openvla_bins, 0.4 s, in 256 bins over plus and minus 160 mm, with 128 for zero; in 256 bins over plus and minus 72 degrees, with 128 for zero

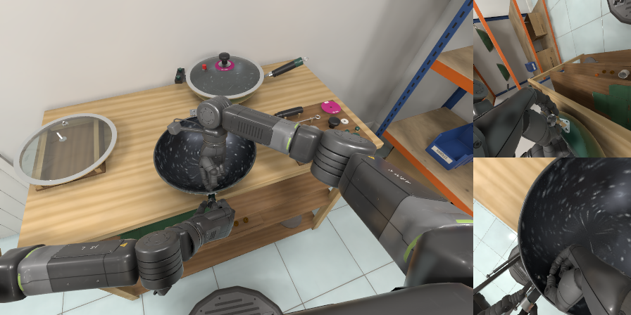R -69 94 651, 17 98 -6, -35 11 93, 0, tips 18 36 106, 20 54 108, 6 43 68, -10 42 61, -22 40 55. L -61 124 590, -15 -40 90, -94 -22 -25, 18, tips 15 -28 124, 24 -59 125, 6 -63 125, -10 -43 56, -22 -42 51. Base. Head -10 52. Camera 631, 0 -61 -79

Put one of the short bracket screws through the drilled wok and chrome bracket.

128 130 128 128 128 128 0 128 128 128 128 128 128 128 128 128 128 128 128 128 128 128 128 128 128 128 128 128 8 128 128 128 128 128 128 128 128 128 128 128 128 128 128 128 128 128 128 128 128
